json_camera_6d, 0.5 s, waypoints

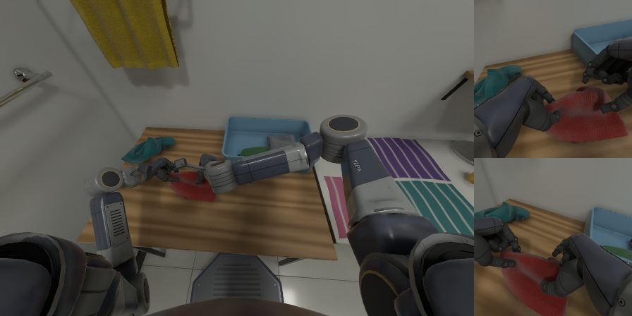R -145 59 605, -47 52 71, 2 -80 60, 37, tips 14 11 124, 15 83 126, 7 43 74, -10 40 66, -22 39 59. L -236 72 619, 50 51 71, 3 80 -60, 1, tips 15 -35 123, 16 -58 125, 6 -45 63, -10 -43 56, -22 -42 51. Base. Head 0 52. Camera 615, 0 -61 -79
{"right": {"position": [-0.145, 0.059, 0.605], "rotation": [-0.883, -0.296, -0.363, 0.020, -0.799, 0.602], "gripper": 0.037, "thumb": [0.014, 0.011, 0.124], "index": [0.015, 0.083, 0.126], "middle": [0.007, 0.043, 0.074], "ring": [-0.010, 0.040, 0.066], "little": [-0.022, 0.039, 0.059]}, "left": {"position": [-0.236, 0.072, 0.619], "rotation": [0.868, -0.321, -0.378, 0.035, 0.800, -0.599], "gripper": 0.001, "thumb": [0.015, -0.035, 0.123], "index": [0.016, -0.058, 0.125], "middle": [0.006, -0.045, 0.063], "ring": [-0.010, -0.043, 0.056], "little": [-0.022, -0.042, 0.051]}, "base": [0.000, 0.000, 0.000], "head": [0.000, 0.908]}

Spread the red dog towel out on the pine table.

{"right": {"position": [-0.108, 0.043, 0.586], "rotation": [-0.911, -0.262, -0.318, 0.019, -0.799, 0.601], "gripper": 0.047, "thumb": [0.014, 0.004, 0.124], "index": [0.015, 0.089, 0.126], "middle": [0.007, 0.043, 0.074], "ring": [-0.010, 0.040, 0.066], "little": [-0.021, 0.039, 0.059]}, "left": {"position": [-0.236, 0.072, 0.619], "rotation": [0.868, -0.321, -0.379, 0.035, 0.800, -0.599], "gripper": 0.000, "thumb": [0.016, -0.044, 0.121], "index": [0.018, -0.048, 0.121], "middle": [0.006, -0.045, 0.063], "ring": [-0.010, -0.044, 0.055], "little": [-0.021, -0.041, 0.052]}, "base": [0.000, 0.000, 0.000], "head": [0.001, 0.908]}
